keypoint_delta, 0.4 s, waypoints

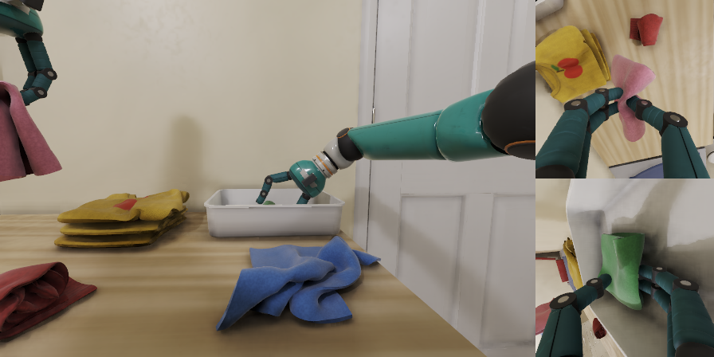R 4 125 540, -76 63 13, 63 77 -4, 36, tips 0 -27 146, 12 26 147, -12 26 147. L -366 -85 335, 1 100 1, -34 1 -94, 4, tips 0 11 143, 12 -10 145, -12 -11 146. Base. Head 0 6. Camera 950, 0 10 99, 100 0 0

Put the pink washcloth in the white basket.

R509498499497499501504505501t500499500i500501500m500501500 L500500500501500504498500496t500489494i500509496m500511496 B500500500
